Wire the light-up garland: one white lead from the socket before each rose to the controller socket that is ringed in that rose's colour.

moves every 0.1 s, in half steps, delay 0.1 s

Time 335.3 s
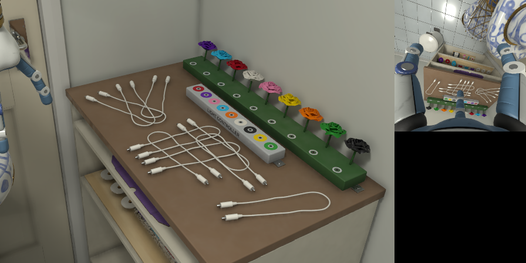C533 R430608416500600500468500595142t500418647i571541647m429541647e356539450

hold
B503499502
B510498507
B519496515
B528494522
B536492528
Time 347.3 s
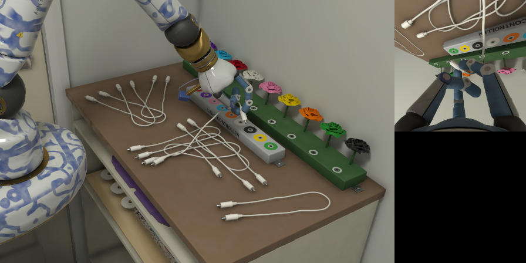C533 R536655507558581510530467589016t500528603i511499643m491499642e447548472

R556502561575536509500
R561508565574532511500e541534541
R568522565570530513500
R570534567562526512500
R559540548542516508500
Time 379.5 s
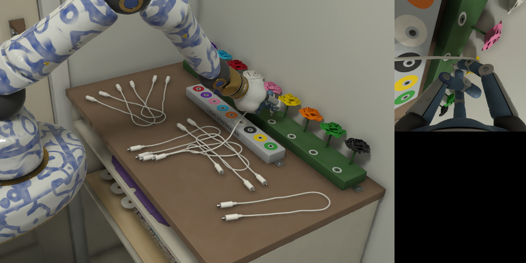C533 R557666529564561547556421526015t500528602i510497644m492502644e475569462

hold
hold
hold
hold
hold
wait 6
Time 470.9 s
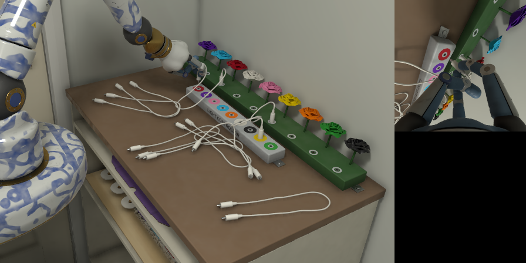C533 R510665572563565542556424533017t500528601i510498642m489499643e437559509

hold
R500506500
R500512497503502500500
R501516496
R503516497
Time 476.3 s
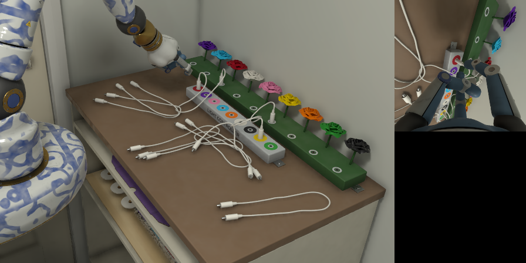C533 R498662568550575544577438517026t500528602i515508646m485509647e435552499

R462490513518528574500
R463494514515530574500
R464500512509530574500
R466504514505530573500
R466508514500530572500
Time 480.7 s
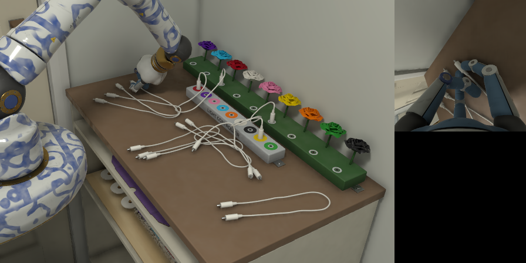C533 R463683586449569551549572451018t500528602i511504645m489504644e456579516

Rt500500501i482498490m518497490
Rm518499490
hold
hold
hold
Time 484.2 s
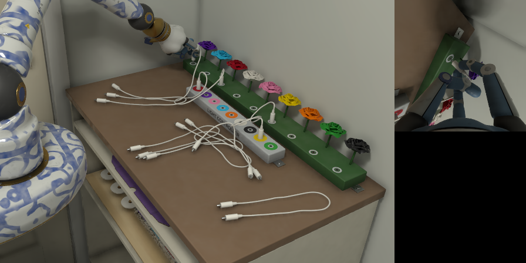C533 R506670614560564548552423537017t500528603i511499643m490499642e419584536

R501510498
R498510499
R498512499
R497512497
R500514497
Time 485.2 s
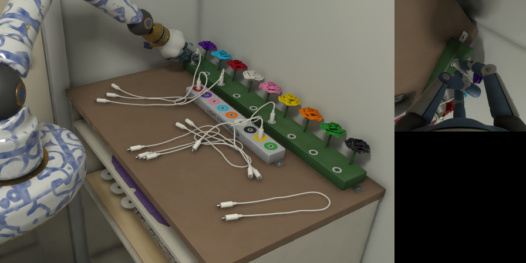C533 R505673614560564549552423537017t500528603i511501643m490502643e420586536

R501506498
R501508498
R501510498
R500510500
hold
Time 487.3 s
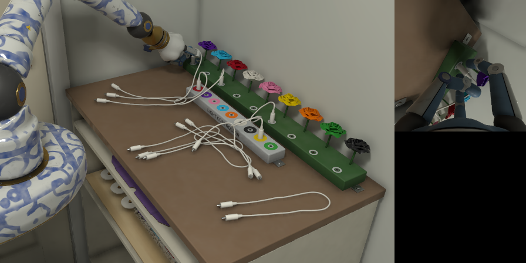C533 R505675613560564548552423537030t500528603i518509645m482509645e419588537

hold
hold
R495492496
R489482491
R484474487
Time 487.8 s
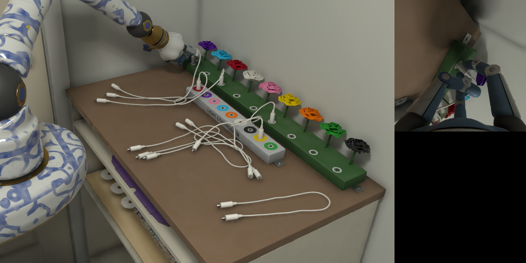C533 R504674613560564548552423537026t500528603i516509646m484509646e419587537

R483468486
R480462481504502508500
R473458473508506519500
R462458459514516540500
R450464447521524560500
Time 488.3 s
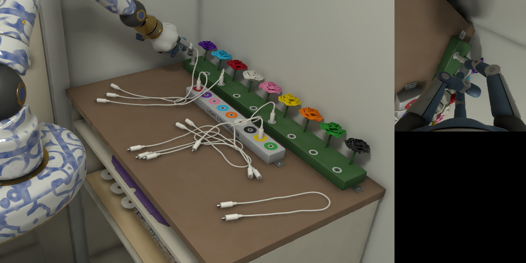C533 R499666609557566549557425534027t500528603i515509646m485509646e417576531

R447470444523528570500
R450478447522528574500
R452486451516530575500
R455492451514532575500e553472438
R454498452510534577500e541484453
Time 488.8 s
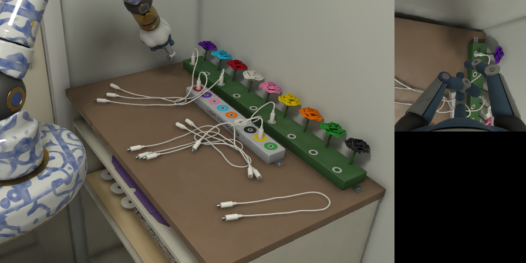C533 R484660594522582553597474500026t500528603i515509646m485509646e434558509

R455500453505534576500e537492463
R458506453500532577500e534498474
R455510453497532577500
R453518457494532577500
R452526458490532576500
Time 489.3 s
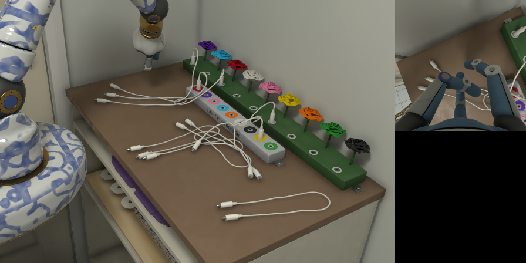C533 R470661582483582555587539469026t500528603i515509646m485509646e442555500

R448544466485530573500
R448560476484526567500
R459562490488516547500
R476550501494508523500
R487526503
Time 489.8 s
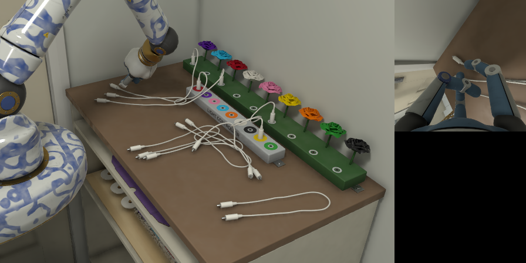C533 R458673576455571554549571449026t500528603i515509646m485509646e453564503

R496508502
R500500500500500500500
hold
R499500502
R491500505500494500500
R481500511500486500500
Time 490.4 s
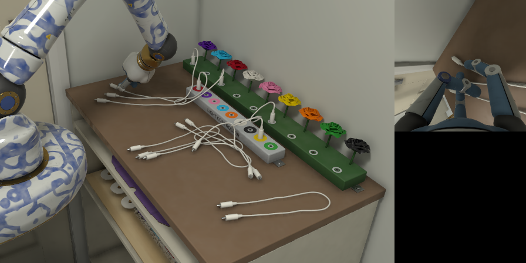C533 R456676577453570554546572448026t500528603i515509646m485509646e455567505

R476498517500482500500
R474500520500482500500
R472504519500482500500
R476510517500482500500
R487520510
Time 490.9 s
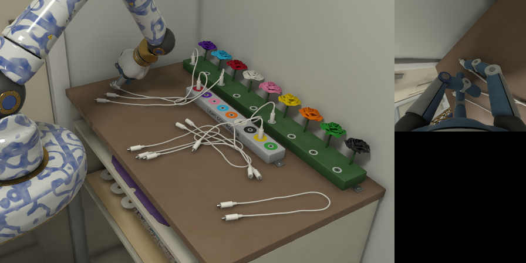C533 R449677581445570546554572456026t500528603i515509646m485509646e454569509

R496528502
R501526498
R501520498
hold
Ri500501501m500503501
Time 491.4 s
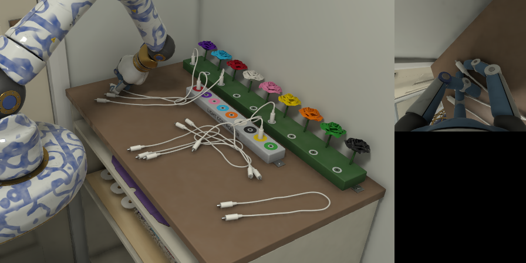C533 R448682582443570544555572457024t500528603i515507646m486506646e456574512

R500504500i500504502m499505502
Ri499506503m498508503
Ri490500501m510500500
Ri479493488m520493490
Ri482493488m518494490
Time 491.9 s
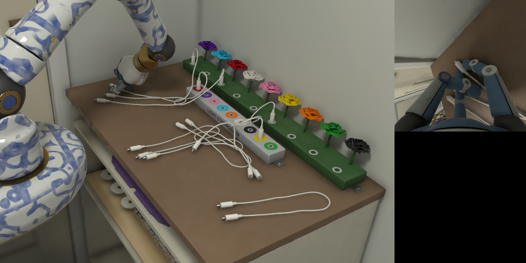C533 R449682582443570544555572457020t500528603i512505647m488505647e456574512

Ri484497490m515497491
Ri486501493m514500493
hold
Rt500500498
hold
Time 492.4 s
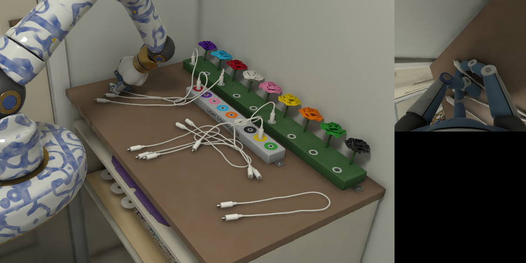C533 R448683582443570544555572457018t500528603i510503645m489503645e456574513

hold
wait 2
Rt500500501i483493488m517493488
Rt500500502i481492487m520492487
Rm519493488
Ri482497490m518497490
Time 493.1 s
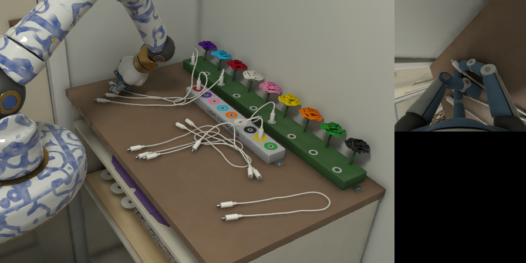C533 R448683582443570544555572457017t500528602i510500643m489500643e456574512

Ri482499491m518499491
Rt500500499
Rt500500498
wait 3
R503474497503498497500
R511446493505496491500
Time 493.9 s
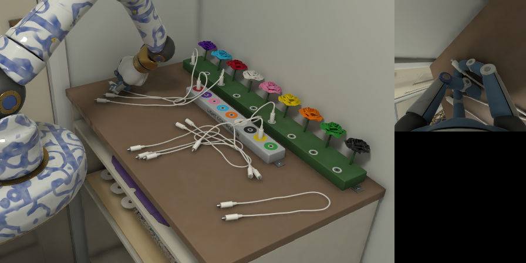C533 R448683582443570544555572457017t500528601i510499643m489499643e456574512

R530424486511488470500
R549418478518480453500
R565426470520474437500
R573442467521472430500
R576458469519468425500
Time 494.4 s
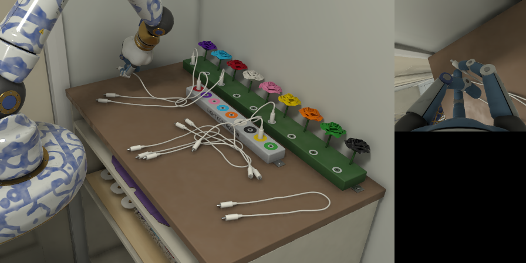C533 R458666577461580547580554473016t500528601i510499643m490500643e447559502

R578470468513466423500
R578478468509466422500
R576482469506466423500
R578488470502468422500
R581492470496468422500
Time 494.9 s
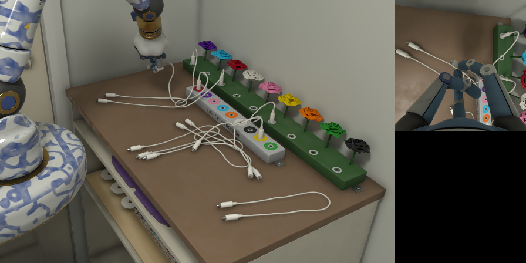C533 R480658569505586551599491506016t500528601i510499643m490500643e438549490

R585500471492470421500
R590510475488472423500
R595522484485474426500
R593534496486478435500
R572542507491486457500
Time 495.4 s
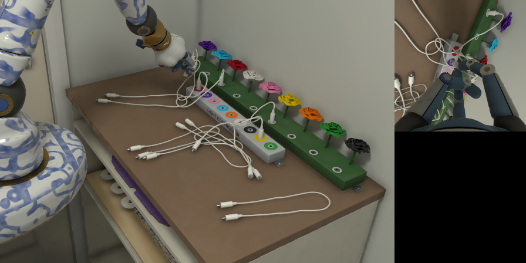C533 R504658561546573551567434534016t500528601i510499643m490500643e447551484

R546540509496496479500e550542520
R521524506498500493500
R506510502
hold
hold
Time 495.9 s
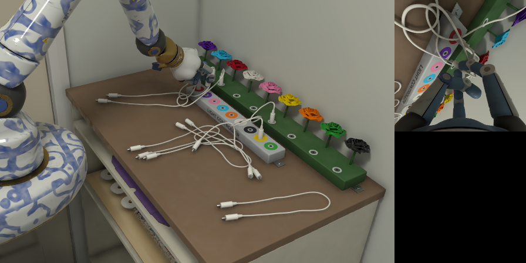C533 R515665563557565550549424542016t500528601i510499643m490500643e457559488

R500502497509500492500
R497502495518500484500
R497504495522500482500
R497506497520500485500
R497504500510500490500
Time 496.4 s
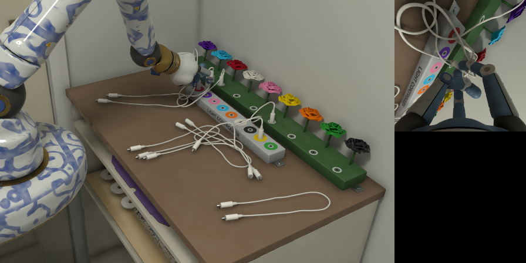C533 R515665562563554556542416534016t500528601i510499643m490500643e462562486

R498502499504500495500
hold
hold
R500508500502502501500
R500514500
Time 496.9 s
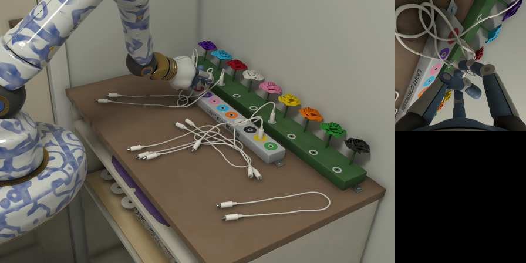C533 R514666562565548558538413530016t500528601i510499643m490500643e465564486

R500514500502502501500
R500510500502502501500
hold
hold
hold
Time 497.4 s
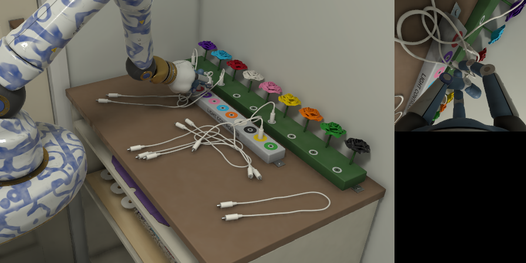C533 R514668562566548558540413528016t500528601i510499643m490500643e467566487

R498502499500502500500
R497504500
R497502500500504500500
R500500500
R500506500
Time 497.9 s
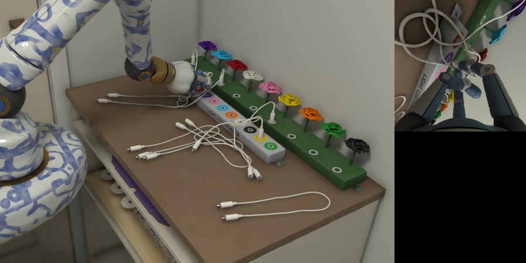C533 R514669562567548557540413527016t500528601i510499643m490500643e467567488

R500512500
R500512500
R498510499
R498510499
R498512499
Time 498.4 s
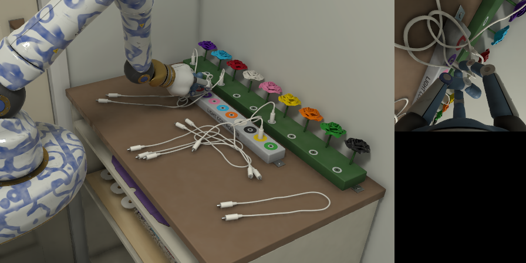C533 R514671562567548557540412527016t500528601i510500643m490501644e468568489

R498514499
R497514497
hold
hold
R500508500
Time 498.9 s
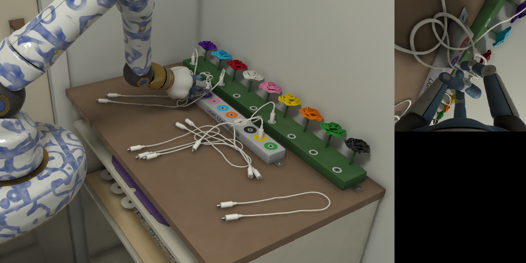C533 R513673562567548557540412526016t500528601i510503644m491504644e469570490

hold
Rt500500502i500501498m500501498
Ri509505499m491505499
Rt500500499i510504499m490504499
Ri510504498m490504498
R500498500t500500499i503502502m496502502
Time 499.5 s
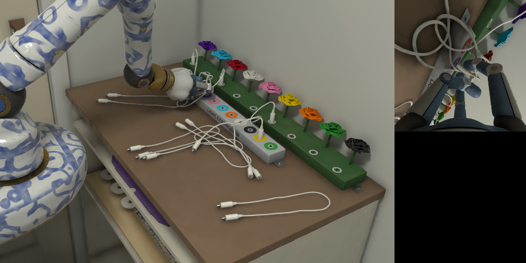C533 R514674562567548556540413527028t500528601i518507643m484508643e469570490

Ri498501503m501500503
Rt500500501i495500503m504499503
Rt500500502i495500502m504499502
hold
hold
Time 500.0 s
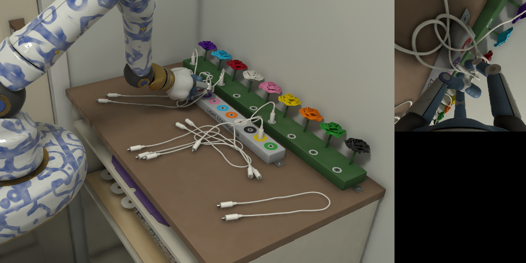C533 R514674562567548556540413527027t500528602i516509646m484509646e469570490

hold
R500488500491502505500
R500474500482504509500
R499470502482504509500
R499478502488502508500
R499490502493502505500
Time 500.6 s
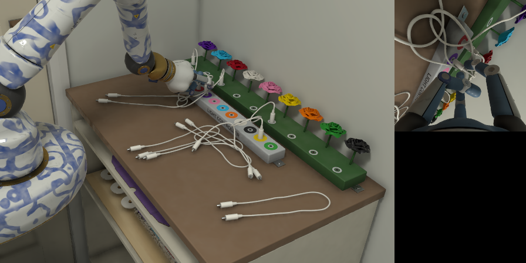C533 R513670561565556551545417534026t500528603i515508647m485509646e463564490

R500496500
hold
hold
Ri490495499m510494499
Ri481489488m519489488
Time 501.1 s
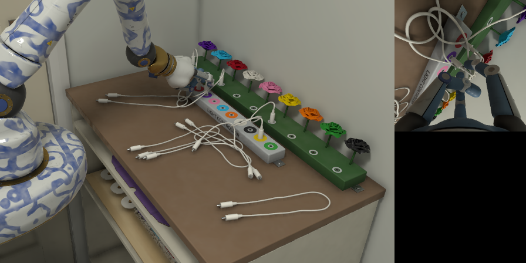C533 R514669562565559548547419536026t500528603i515508647m485509646e460562491

Ri481489488m519489488
Ri482490486m518490486
Ri481493486m519493486
Ri480494486m520494486
Ri480495486m520495486
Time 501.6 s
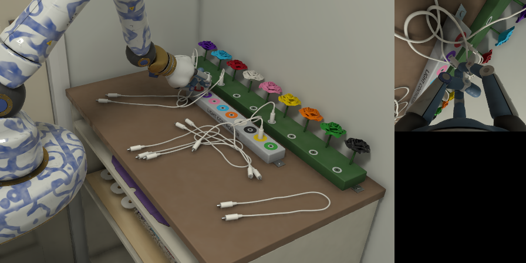C533 R514668562565559548547419535012t500528603i507500643m493500642e460562491

hold
Rt500500498
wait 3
R500508500
R500512500
R500516500
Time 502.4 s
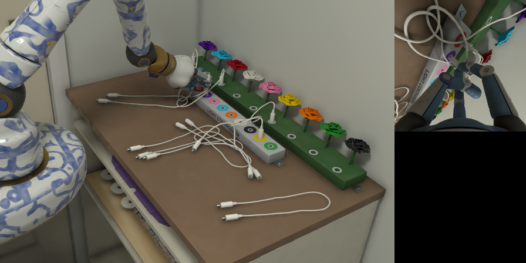C533 R514669562565558549547419535012t500528601i507500643m493500642e460562491

R500518500
R501520498
R503522500t500500502
R503522500t500500501
R500520500t500500499
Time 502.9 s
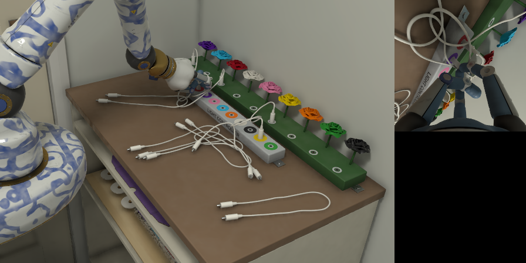C533 R514671562565558549546419535013t500528601i507503643m493503643e462564491

R501520498t500500499i480490485m519490485
Ri480491485m520491485
Rt500500501
hold
Rt500500501i496499496m503499496
Ri509505499m491505499
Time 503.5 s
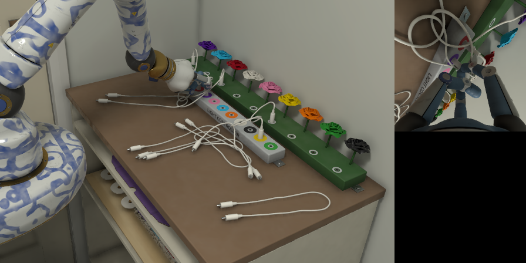C533 R514671562565558549546418535015t500528602i507506643m493506643e462564492

Ri510504499m490504499
Ri511502498m489502498
Rt500500499i512503499m492502500
Ri503501503m499500503
Ri496498503m504499503
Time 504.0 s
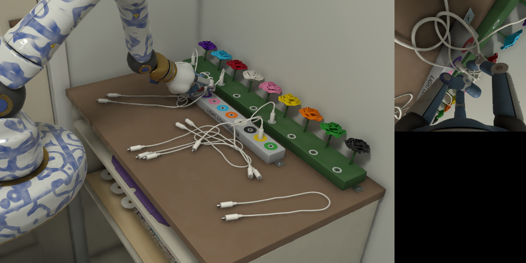C533 R514673562565559548547419536032t500528602i521511641m481510641e463565492

Ri492497502m505498503
Ri495498503m503499503
Rt500500501
hold
hold
hold
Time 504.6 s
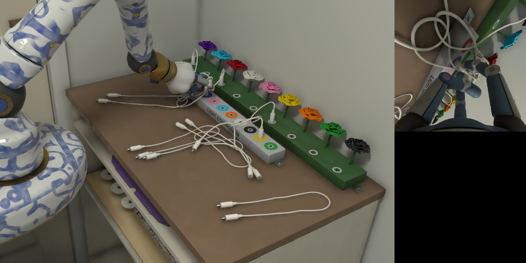C533 R514673562565559548547419536026t500528602i515509647m485509647e463565492

R495492496
R488482493
R483474489
R484470485e482474481
R490464474499500502500
R496460461498502506500
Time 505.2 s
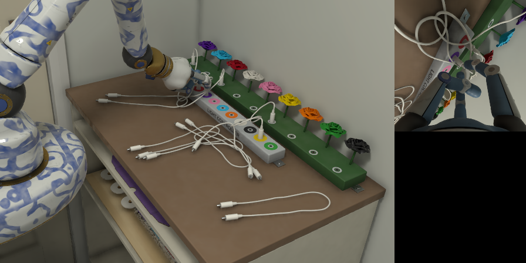C533 R511669560565559548547419536026t500528602i515509647m485509647e460561489

R512464435496506512500
R531470411493510518500
R543480399491512521500
R549490398491512521500
R552498401491512521500
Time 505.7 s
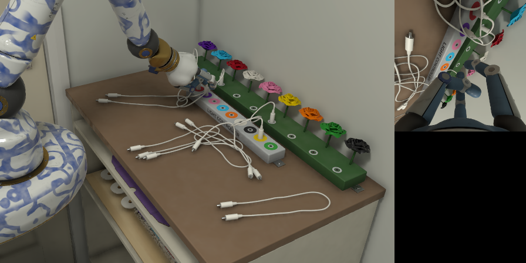C533 R515660541560568542558427536026t500528602i515509647m485509647e451551477

R556500399489512520500
R555504400489512520500
R555506403489514520500
R555510403489514520500
R555512403489514517500
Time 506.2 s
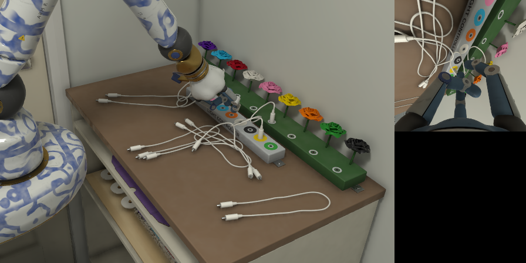C533 R529661514550581530574442534026t500528602i515509647m485509647e450549469

R555518403489516517500
R554524405487516516500
R553536409487514516500
R545546418489512514500e551540513
R533550444492510509500
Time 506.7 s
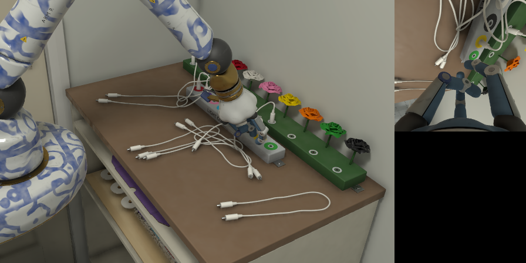C533 R542667489540590516586457528026t500528602i515509647m485509647e459554469

R517544473495506503500
R506528489
hold
hold
hold
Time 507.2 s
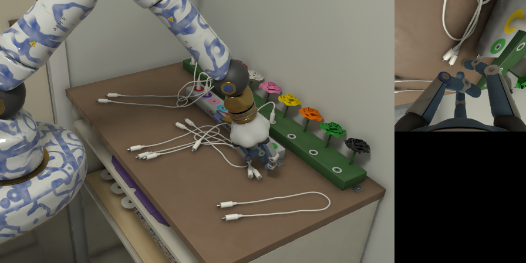C533 R547676481536593511589463526026t500528602i515509647m485509647e466561471

R499508502500494500500
R496518505500490500500
R496524505500490500500
R496526502500492500500
R499522502
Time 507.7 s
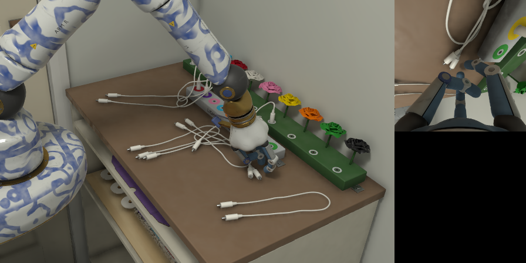C533 R546679481536593512588462530026t500528602i515509647m485509647e468562469

R497518500
R491508498
R483502492
R476500488m499499500
R470500489m499498500
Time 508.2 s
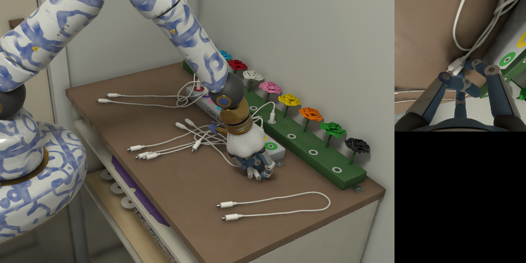C533 R544683481535593513587462532026t500528602i515509647m485509647e469563467

R470500489i500499500m499497500
R470500489i500498500m499497500
R470502489i500499500
R470502489
R472502490
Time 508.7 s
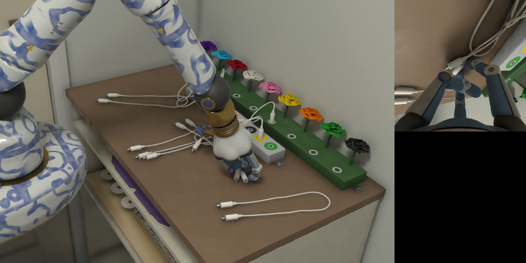C533 R537683478536593513587462532026t500528602i515508647m485508647e466559463

R476500491
R488492496m500499500
R500482500m501500500
R506472502m501501500
R506468502
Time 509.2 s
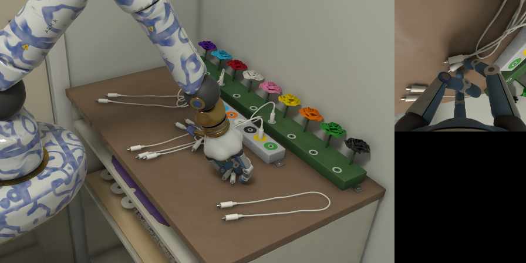C533 R532681477535593513587462532026t500528602i515508647m485507647e463557462

R504478501m500501500
hold
hold
hold
hold
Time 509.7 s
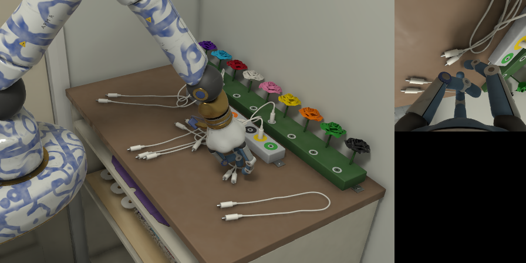C533 R533677477535593513587462532026t500528602i515508647m485509647e460555463

hold
hold
hold
hold
hold
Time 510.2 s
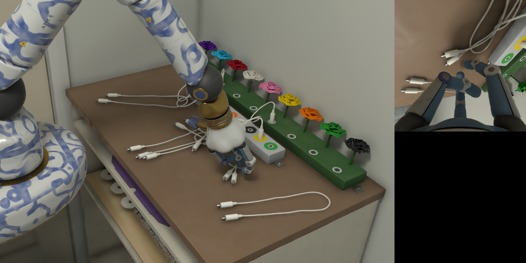C533 R533677477535593513587462532026t500528602i515508647m485509647e460555463

hold
hold
hold
R496498502488494508500
R492498504476486517500
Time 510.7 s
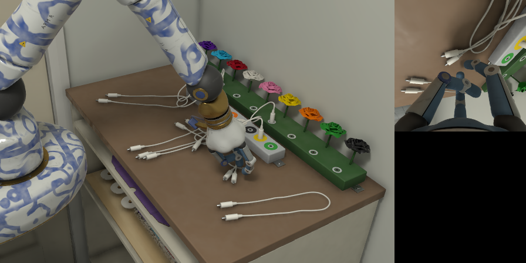C533 R533677477535593513587462532026t500528602i515508647m485509647e460555463

R489498507468482523500
R488498506464480525500
R486500504465480528500
R488500506465480528500
R489502504466478529500
